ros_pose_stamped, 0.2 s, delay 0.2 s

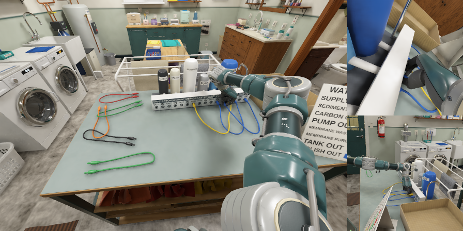R 443 -680 897, 6 0 -100, -55 -83 -3, 7, tips 14 35 125, 25 56 125, 5 59 125, -10 43 56, -22 42 51. Base. Head -36 43. Camera 118 -55 1380, 59 -43 -68, -59 -81 0
pose: {position: {x: 0.4426, y: -0.6798, z: 0.8966}, orientation: {x: -0.957, y: 0.290, z: -0.030, w: 0.008}}
gripper: {position: 0.0074}
thumb: {thumb_x: 0.0143, thumb_y: 0.0349, thumb_z: 0.1246}
index: {index_x: 0.0252, index_y: 0.0561, index_z: 0.1250}
middle: {middle_x: 0.0045, middle_y: 0.0586, middle_z: 0.1247}
ring: {ring_x: -0.0103, ring_y: 0.0428, ring_z: 0.0561}
little: {little_x: -0.0218, little_y: 0.0416, little_z: 0.0512}
base: {forward: 0.0000, left: 0.0000, turn_left: 0.000}
head: {pan: -0.627, tilt: 0.749}

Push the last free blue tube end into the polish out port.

pose: {position: {x: 0.4505, y: -0.6806, z: 0.8977}, orientation: {x: -0.952, y: 0.304, z: -0.036, w: 0.009}}
gripper: {position: 0.0000}
thumb: {thumb_x: 0.0191, thumb_y: 0.0709, thumb_z: 0.1066}
index: {index_x: 0.0205, index_y: 0.0399, index_z: 0.1180}
middle: {middle_x: 0.0048, middle_y: 0.0424, middle_z: 0.1166}
ring: {ring_x: -0.0107, ring_y: 0.0424, ring_z: 0.0558}
little: {little_x: -0.0214, little_y: 0.0416, little_z: 0.0511}
base: {forward: 0.0001, left: 0.0000, turn_left: 0.001}
head: {pan: -0.626, tilt: 0.749}
